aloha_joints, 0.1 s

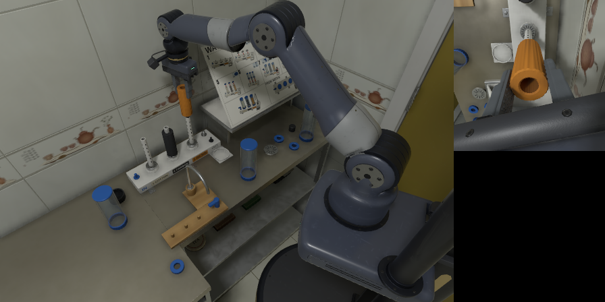R joints 11 56 40 0 84 87, 668 -117 1068, 1 0 -100, 99 -14 1, 39. Torso joints 571. Base. Camera 141 544 1614, 35 -62 -71, -89 -46 -3
[0.189, 0.975, 0.696, -0.003, 1.461, 1.522, 0.35, 0.571, 0.000, 0.000, 0.000]

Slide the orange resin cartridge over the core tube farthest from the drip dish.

[0.188, 0.979, 0.721, -0.003, 1.431, 1.524, 0.27, 0.571, 0.000, 0.000, 0.000]
